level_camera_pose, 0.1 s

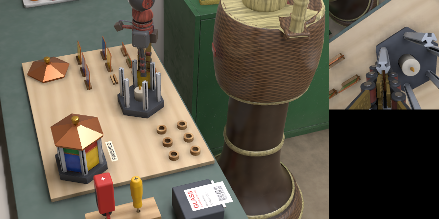R -71 1094 1496, 0 100 0, -21 0 -98, 2. Base. Camera 2111, 0 65 76, 100 0 0
R482774624500600500479500402002 B500500500

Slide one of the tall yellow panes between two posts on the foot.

R482774624500600500479500402017
